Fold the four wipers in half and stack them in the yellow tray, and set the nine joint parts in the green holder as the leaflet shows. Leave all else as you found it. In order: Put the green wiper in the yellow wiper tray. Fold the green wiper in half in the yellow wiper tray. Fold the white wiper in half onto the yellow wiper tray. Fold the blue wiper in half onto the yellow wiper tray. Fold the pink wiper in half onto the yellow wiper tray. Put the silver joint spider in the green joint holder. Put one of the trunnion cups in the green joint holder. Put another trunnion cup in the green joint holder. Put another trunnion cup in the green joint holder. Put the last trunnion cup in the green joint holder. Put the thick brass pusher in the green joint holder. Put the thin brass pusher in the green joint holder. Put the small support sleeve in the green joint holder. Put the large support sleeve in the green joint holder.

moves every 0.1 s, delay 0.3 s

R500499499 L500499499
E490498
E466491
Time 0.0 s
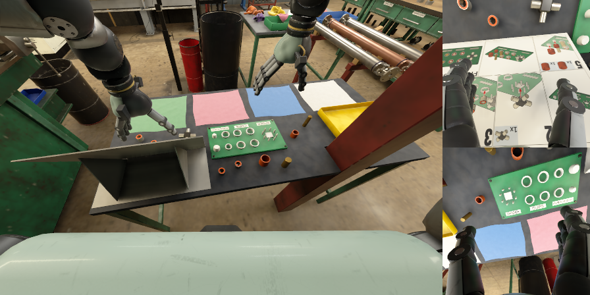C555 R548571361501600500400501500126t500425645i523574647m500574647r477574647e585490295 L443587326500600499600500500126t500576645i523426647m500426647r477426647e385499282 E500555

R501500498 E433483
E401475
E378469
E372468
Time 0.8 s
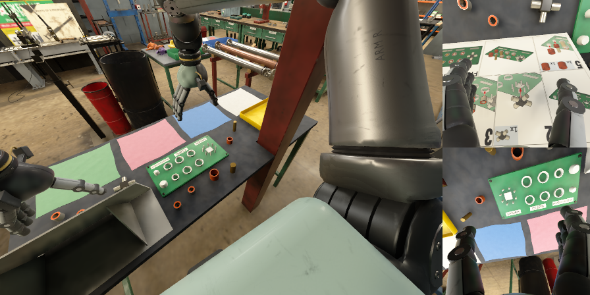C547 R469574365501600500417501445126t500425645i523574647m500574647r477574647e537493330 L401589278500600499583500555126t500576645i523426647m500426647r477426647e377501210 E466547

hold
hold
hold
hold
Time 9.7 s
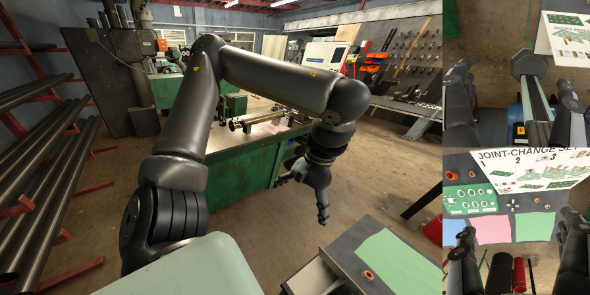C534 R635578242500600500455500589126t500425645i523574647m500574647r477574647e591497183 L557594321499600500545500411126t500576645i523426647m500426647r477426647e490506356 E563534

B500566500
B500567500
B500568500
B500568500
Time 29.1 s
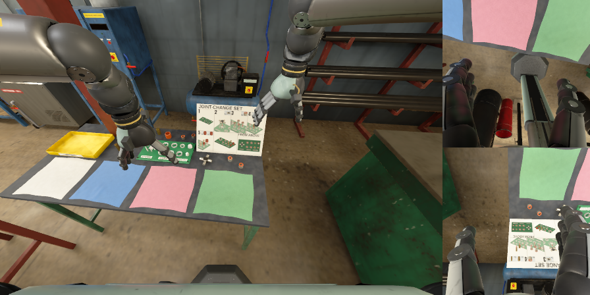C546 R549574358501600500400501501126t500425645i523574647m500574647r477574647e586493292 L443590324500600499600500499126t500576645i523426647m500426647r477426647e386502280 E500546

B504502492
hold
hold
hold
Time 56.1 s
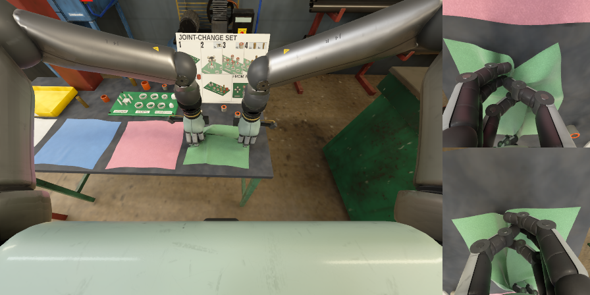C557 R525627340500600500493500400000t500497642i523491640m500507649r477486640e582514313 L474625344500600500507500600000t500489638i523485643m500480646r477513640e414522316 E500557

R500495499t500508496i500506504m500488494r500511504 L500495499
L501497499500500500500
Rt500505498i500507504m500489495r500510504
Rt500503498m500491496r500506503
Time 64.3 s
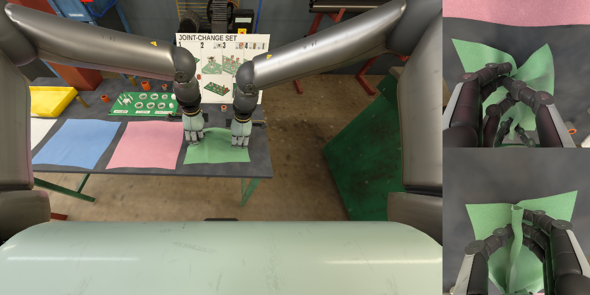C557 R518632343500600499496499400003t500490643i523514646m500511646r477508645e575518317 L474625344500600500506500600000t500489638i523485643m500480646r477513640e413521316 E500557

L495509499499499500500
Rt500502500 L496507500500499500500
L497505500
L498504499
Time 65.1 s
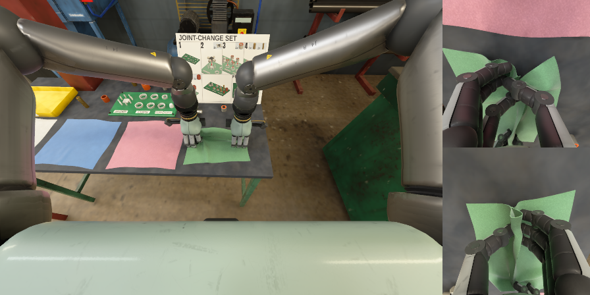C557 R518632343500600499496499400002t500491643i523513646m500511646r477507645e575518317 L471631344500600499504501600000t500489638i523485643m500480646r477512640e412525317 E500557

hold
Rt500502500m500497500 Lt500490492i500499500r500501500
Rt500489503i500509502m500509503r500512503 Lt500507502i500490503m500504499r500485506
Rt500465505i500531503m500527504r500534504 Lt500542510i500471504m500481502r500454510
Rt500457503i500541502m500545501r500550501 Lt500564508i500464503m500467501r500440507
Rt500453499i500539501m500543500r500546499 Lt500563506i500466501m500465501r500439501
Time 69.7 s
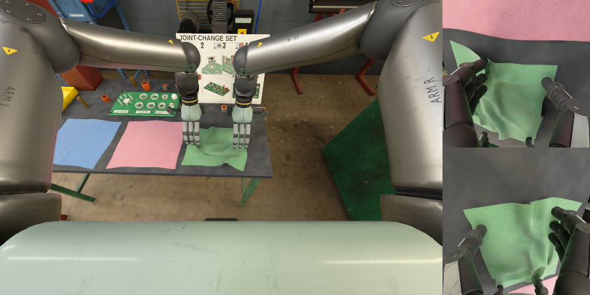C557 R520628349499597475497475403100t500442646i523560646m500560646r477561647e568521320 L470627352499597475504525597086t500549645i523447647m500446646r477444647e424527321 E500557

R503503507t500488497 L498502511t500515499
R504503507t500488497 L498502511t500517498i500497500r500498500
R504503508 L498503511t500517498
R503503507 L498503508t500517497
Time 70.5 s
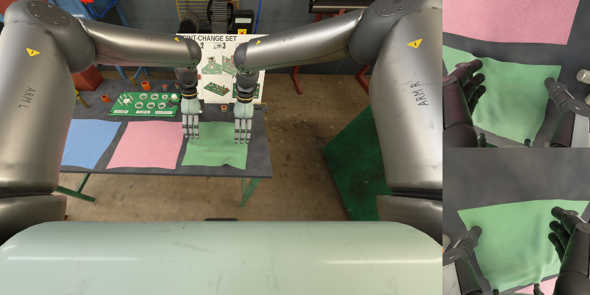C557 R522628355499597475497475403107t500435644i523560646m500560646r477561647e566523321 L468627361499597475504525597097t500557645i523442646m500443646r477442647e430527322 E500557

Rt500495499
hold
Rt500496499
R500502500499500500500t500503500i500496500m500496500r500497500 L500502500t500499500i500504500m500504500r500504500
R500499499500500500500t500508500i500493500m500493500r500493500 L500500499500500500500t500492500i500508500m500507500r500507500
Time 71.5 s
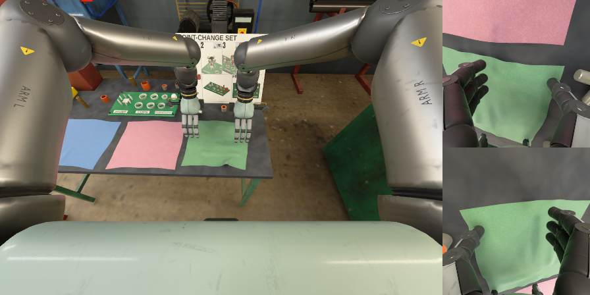C557 R522628354499597476497476403095t500441645i523554646m500554646r477555647e567522319 L468627360499597477504523597091t500557645i523448646m500449646r477448647e428526321 E500557

R497501489505501500500t500507500i500495500m500495500r500495500 L504501487505500499500t500492500i500505500m500504500r500504500
R497501488505501499500t500509500i500496500m500497500r500496500 L504501486505500499500t500501500i500501500m500501500r500501500
R497501486505501499500t500501500i500499500m500499500r500499500 L505500485505501500500t500499500i500503500m500503500r500504500
R497501486505501500500t500501500i500497500m500497500r500496500 L505501485505502500500t500499500i500501500m500501500r500501500
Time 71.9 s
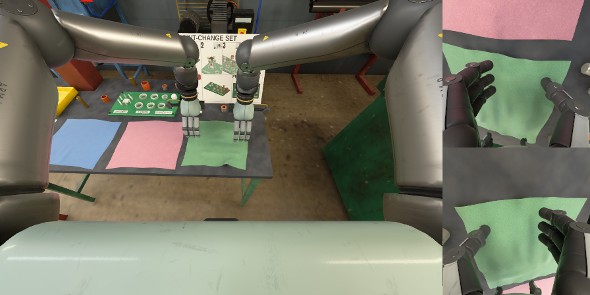C557 R521626351499598482495482402074t500450645i523542646m500541646r477542647e572520318 L470625356499598482504518598072t500548645i523457646m500458646r477460647e423524320 E500557

R498502488505501500500t500501500i500499500m500499500r500499500 L504502486505501500500t500495500i500502500m500502500
R498503490505501500500t500505500r500499500 L503502488504501500500t500495500
R498503492504501500500 L503503491504501499500t500499500r500501500
R499503495504501500500t500505500 L502504494504501499500t500496500i500503500m500503500r500502500
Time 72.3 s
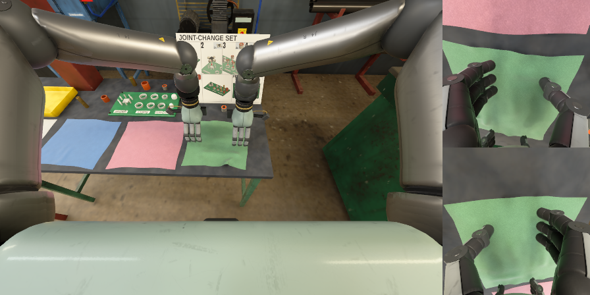C557 R519626345500600491493491401067t500454645i523539646m500539646r477538647e576519317 L472626350499600491506509599067t500545645i523461646m500461646r477462647e417523318 E500557

R499505497t500503500i500498500m500498500r500498500 L501505496t500498500i500501500m500501500r500499500
R500507498t500501500i500499500m500499500r500500499 L500507498501500500500t500496500i500502500m500502500r500501500
R501509499t500501500r500501500 L500509499t500499500i500499500m500499500r500499500
R501509499i500501500r500501500 L500508499
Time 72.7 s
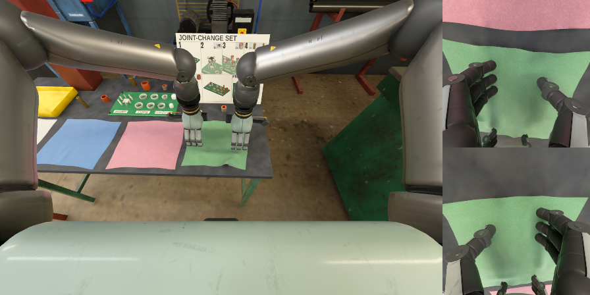C557 R518628343500600497492497400062t500459645i523538646m500538646r477538647e577519317 L473627347500600497507503600062t500542645i523462646m500462646r477463647e415523317 E500557

R500507499 L500506499
R500505498 L500504498
L500504498
hold
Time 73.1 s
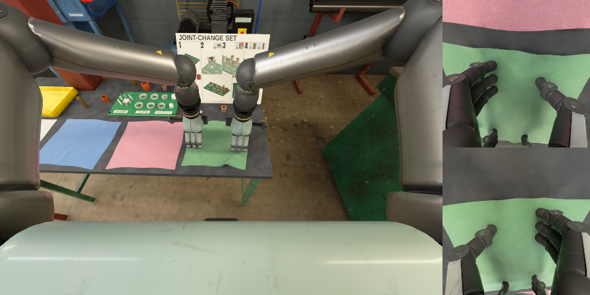C557 R518632343500600498492498400060t500460645i523538646m500538646r477538646e577521317 L473631347500600498507502600059t500539645i523462646m500463646r477463647e415526318 E500557

R500504499
Lr500499500
R500503498 L500503499t500500501i500499501
R500502498 L500502499m500498501
R500501499 L500501498
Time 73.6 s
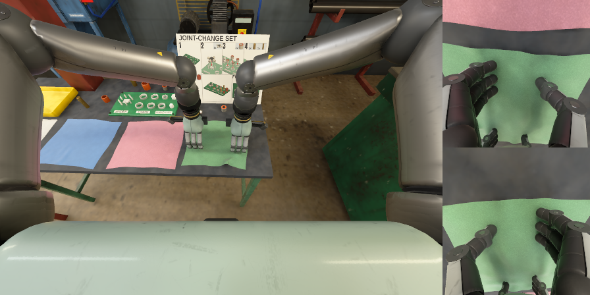C557 R518632343500600499492499400060t500460645i523538646m500538646r477538646e577522318 L473631347500600498507502600059t500539645i523462646m500463646r477463646e415526318 E500557

Lm500499500
hold
Lt500501500
Lm500501500
Rt500504500i500497500m500497500r500497500 Lt500496500i500503500m500504500r500503500
Rt500505500i500495500m500495500r500495500 Lt500495500i500505500m500505500r500505500
Lm500505500
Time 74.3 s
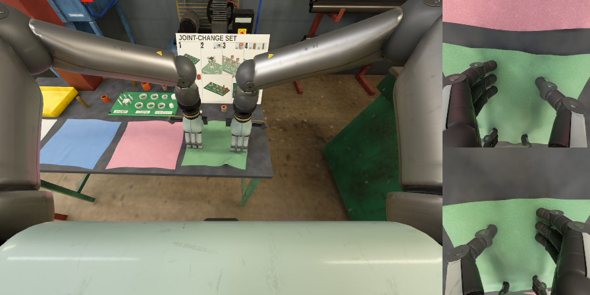C557 R518632343500600498492498400060t500460645i523538646m500538646r477538646e577521318 L473631347500600498507502600061t500540645i523463647m500461647r477462646e414525318 E500557

Rt500505500i500495500m500495500r500495500 Lt500495500i500505500m500505500r500505500
Rt500505500i500495500m500495500r500495500 Lt500495500i500505500m500505500r500505500
Ri500495500m500495500r500495500 Lt500495500i500505500m500505500r500505500
R500502497t500501500i500495500m500495500r500495500 Lt500495500i500505500m500505500r500505500
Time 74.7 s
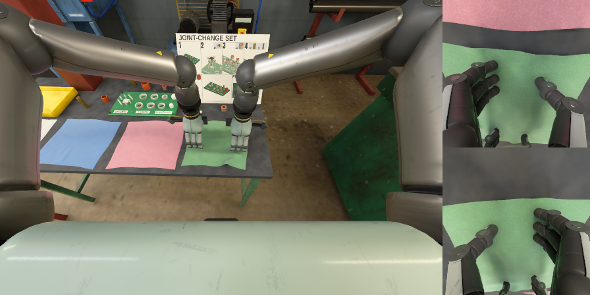C557 R518632343500600499492499400054t500462645i523534646m500534646r477534647e577521318 L473631347500600498507502600055t500539645i523464647m500466647r477466646e414525318 E500557

Ri500495500m500495500r500495500 Lt500495500i500506500m500505500r500505500
Ri500495500m500495500r500495500 Lt500495500m500505500r500505500
Rt500501500i500495500m500495500r500495500 Lt500494500i500506500m500505500r500505500
Ri500495500m500495500r500495500 L500502499i500506499m500505500r500505500
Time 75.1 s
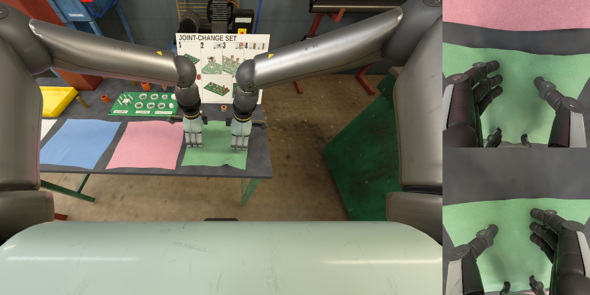C557 R518632343500600499492499400049t500462645i523529647m500528647r477529647e577521318 L473631347500600498507502600048t500537645i523466647m500472647r477472646e414525318 E500557

Rt500501500i500495500m500495500r500495500 Lt500494499i500506499m500505500r500505500
Ri500495500m500495500r500495500 Lt500494499i500506499m500505500r500505500
Ri500495500m500495500r500495500 Li500505500m500505500r500505500
Ri500495500m500495500r500495500 Lt500495500i500504500m500506500r500505500
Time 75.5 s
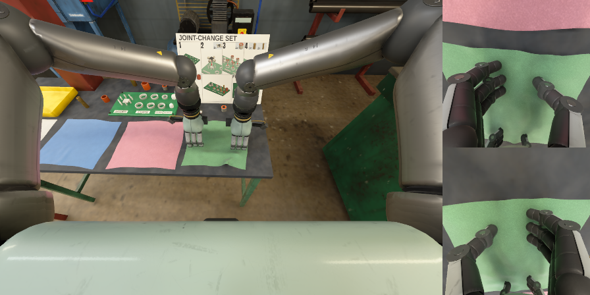C557 R518632343500600499492499400043t500461645i523523647m500522647r477522647e577521318 L473631347500600498507502600039t500534645i523472647m500478647r477478646e415525318 E500557

Ri500495500m500495500r500495500 Lt500495500i500504500r500505500
Rt500501500i500495500m500495500r500495500 Lt500495500i500505500m500506500r500505500
Ri500495500m500495500r500495500 Lt500495500m500501499r500505500
Ri500495500m500495500r500495500 Lt500495500i500504500r500505500
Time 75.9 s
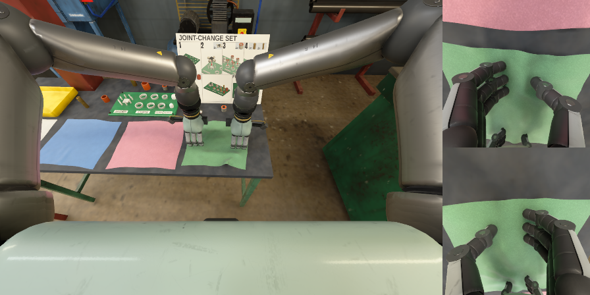C557 R518632343500600499492499400038t500461645i523517647m500516647r477517647e577522318 L473631347500600498507502600033t500531645i523477646m500481647r477484646e415526318 E500557

Rt500501500i500494500m500495500r500495500 Lt500495500i500505500r500505500
Rt500501500m500495500r500495500 Lt500495500r500505500
Ri500499499m500495500r500495500 Lt500495500i500504500r500505500
Rm500495500r500495500 Lt500494500i500505500r500505500
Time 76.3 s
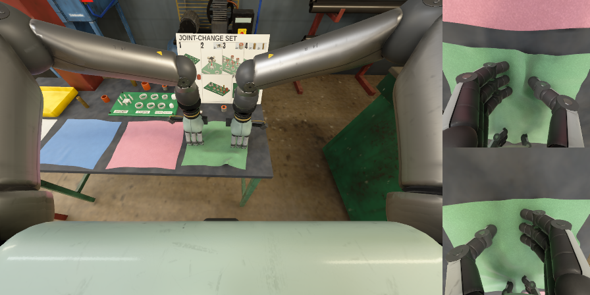C557 R518632343500600498492498400034t500460645i523515647m500511647r477512647e577522318 L473631347500600498507502600028t500528645i523481646m500482646r477489647e415526318 E500557

Rm500495500r500495500 Lr500505500
Rm500495500r500494500 Lt500494499i500505500r500505500
Rm500494499 Lt500493499i500505500r500505500
Rt500503500i500499500m500498499r500498499 Li500505500
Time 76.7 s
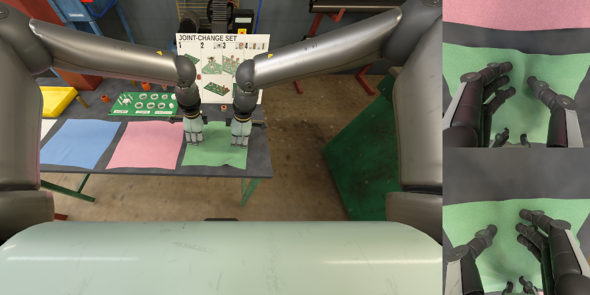C557 R518632343500600498492498400028t500460645i523513646m500506647r477506647e577521318 L473631347500600499507501600027t500526646i523487646m500482646r477495647e414525318 E500557

Rt500507499i500497499m500498498r500497497 Lt500493499i500505500
Rt500509499i500496499m500498498r500495497 Li500505500
Ri500496499 Lt500494500i500505500
Rt500507500r500498500 Lt500494500i500505500
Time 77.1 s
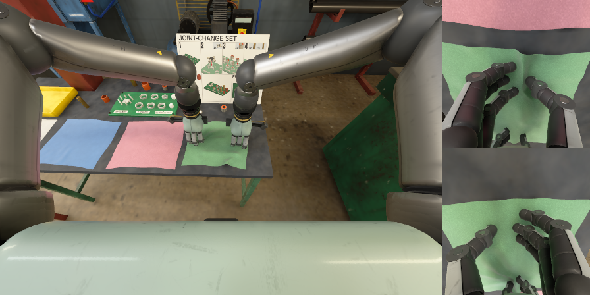C557 R518632343499600498492498400023t500461645i523513646m500502646r477504647e577522318 L473631347500600499507501600024t500524645i523492647m500482646r477499647e414526318 E500557

Rt500499501i500501501m500502502r500502502 Li500505500
Ri500499501m500500502r500500502 Lt500492499
Ri500498501
Ri500496500 Lt500492499
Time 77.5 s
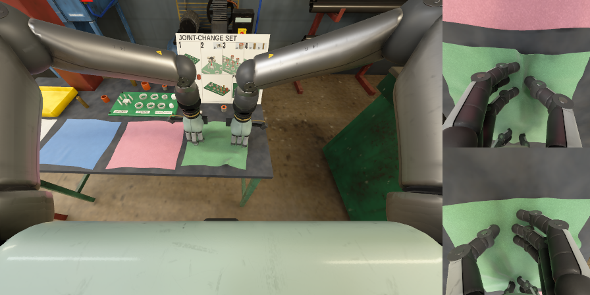C557 R518632343500600498492498400018t500465644i523509645m500500645r477500645e577522318 L473630347500600499507501600023t500522646i523497647m500482646r477499647e414525318 E500557

Ri500495500 Lt500492499
Ri500495500 Lt500492499
Ri500496500 Lt500492499
Ri500495500 Lt500492499
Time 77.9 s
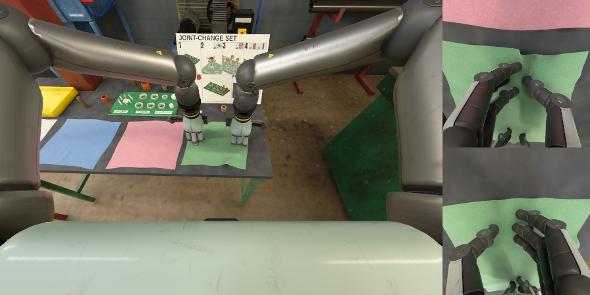C557 R518632343500600498492498400020t500463645i523507646m500500647r477501647e577521318 L473630347500600499507501600019t500519646i523499647m500482646r477500647e414525318 E500557

Rt500502500i500500499m500499500r500498500 Lt500492499
Rt500506500i500499499m500497499r500497499 Lt500492499
Rt500509499i500498499m500496498r500496498 Lt500491499
Ri500498499m500496498 Lt500491499
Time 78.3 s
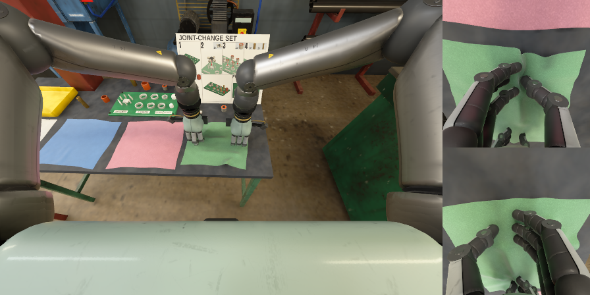C557 R518632343500600498492498400020t500463645i523503647m500500647r477500647e577521318 L473630347500600499507501600016t500515646i523499647m500482646r477500647e414525318 E500557

hold
Rt500507499i500498500 Lt500490498
Rt500499500i500500501m500503501r500503501 Lt500494497i500501499r500501499
Rt500502500i500502501m500503501r500502501 Lt500492496i500503499m500502500r500503499
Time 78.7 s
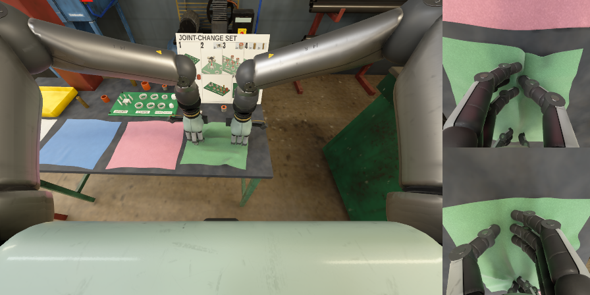C557 R518632343500600499492499400013t500466645i523501645m500497645r477497645e577521317 L473630347500600499507501600012t500511647i523499647m500482646r477500647e414525318 E500557

Rt500505499i500501500m500501500r500501500 Lt500490495i500505498m500504499r500504498
Rt500508499i500499499m500498499r500498499
hold
hold
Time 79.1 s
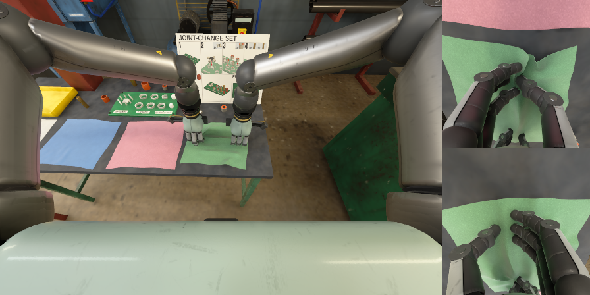C557 R518632343500600499492499400015t500466644i523501646m500499646r477498646e577521318 L473631347500600498507502600007t500507645i523500646m500483646r477500646e414525318 E500557

Rt500506499
Ri500499500
Rt500505499
Ri500499500
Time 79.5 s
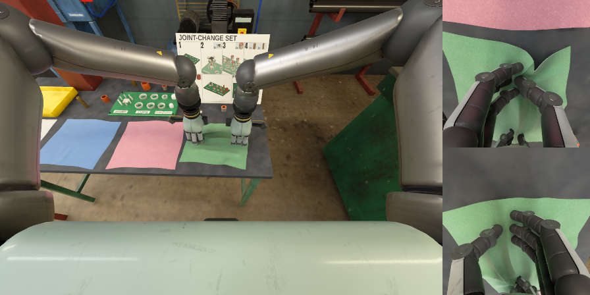C557 R518632343500600498492498400009t500470644i523500645m500497645r477497645e577521318 L473631347500600498507502600003t500506645i523501646m500485645r477501646e415525318 E500557

Ri500499500
Rt500504500
Ri500499500 Li500498500m500496501r500498500
hold
Rt500504500i500499500 Li500498500r500498500
Li500498500m500496501r500498500
Rt500504499i500499500 Li500498500r500498500
Li500498500m500496501r500498500
Rt500504499 Li500498500r500498500
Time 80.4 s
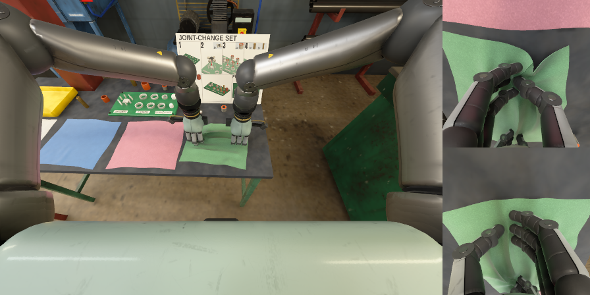C557 R518632343500600498492498400007t500472644i523498645m500497645r477497645e577521318 L473631347500600498507502600004t500504644i523499646m500483646r477498646e415526318 E500557

Li500498500r500498500
Li500498500r500498500
Li500498500r500498500
Li500498500r500498500
Li500498500m500496501r500498500
Li500498500r500498500
Li500498500r500498500
Ri500502500m500502500r500502500 Li500498500m500496501r500498500
Li500498500r500498500
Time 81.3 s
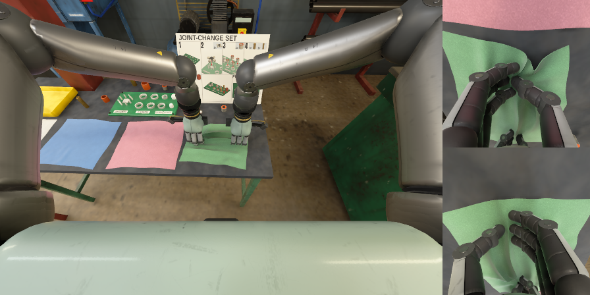C557 R518632343500600498492498400006t500473644i523498645m500496645r477497645e577522318 L473631347500600498507502600001t500501642i523495645m500482646r477493646e415526318 E500557

Li500498500r500498500
Ri500502500m500502500r500502500 Li500498500m500496501r500498500
Ri500502500m500502500r500502500 Li500498500r500498500
Ri500502500m500502500r500502500 Li500498500r500498500
Ri500502500m500502500r500502500 Li500498500m500496501r500498500
Ri500502500m500502500r500502500 Li500498500r500498500
Ri500502500m500502500r500502500 Li500497500r500497500
Ri500502500m500502500r500502500
Ri500502500m500502500r500502500 Li500497500r500497500
Ri500502500m500502500r500502500 Li500497500r500497500
